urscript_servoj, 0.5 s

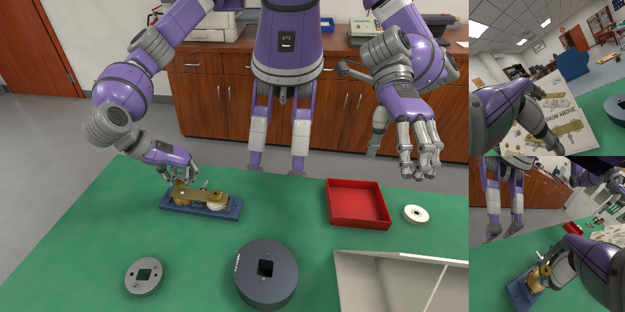R joints 78 32 -56 52 95 -93 -105, 517 -214 84, 0 -1 -100, -44 90 -1, 20, tips 14 30 124, 24 65 125, 7 64 126, -10 43 56. L joints 42 42 -27 127 3 -78 57, 531 218 228, 43 2 -90, -88 -22 -42, 96, tips 15 12 123, 21 -106 124, 4 -106 125, -13 -107 122. Torso joints 468. Base. Camera 912 40 534, -74 -20 -65, -22 97 -5
servoj([1.3591, 0.5603, -0.9694, 0.9023, 1.6521, -1.6193, -1.8256]) # right
rq_move(202) # right
set_thumb([0.014, 0.030, 0.124]) # right
set_index([0.024, 0.065, 0.125]) # right
set_middle([0.007, 0.064, 0.126]) # right
set_ring([-0.010, 0.043, 0.056]) # right
servoj([0.7291, 0.7344, -0.4794, 2.2226, 0.0455, -1.3601, 0.9910]) # left
rq_move(0) # left
set_thumb([0.015, 0.012, 0.123]) # left
set_index([0.021, -0.106, 0.124]) # left
set_middle([0.004, -0.106, 0.125]) # left
set_ring([-0.013, -0.107, 0.122]) # left
set_torso([0.468])
set_base([0.000, 0.000, 0.0000])

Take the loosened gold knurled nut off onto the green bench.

servoj([0.9660, 0.9892, -0.8358, 1.6334, 1.6146, -1.0609, -1.0115]) # right
rq_move(242) # right
set_thumb([0.016, 0.045, 0.120]) # right
set_index([0.022, 0.057, 0.123]) # right
set_middle([0.006, 0.056, 0.123]) # right
servoj([0.7319, 0.7344, -0.4785, 2.2243, 0.0470, -1.3630, 0.9899]) # left
set_torso([0.467])
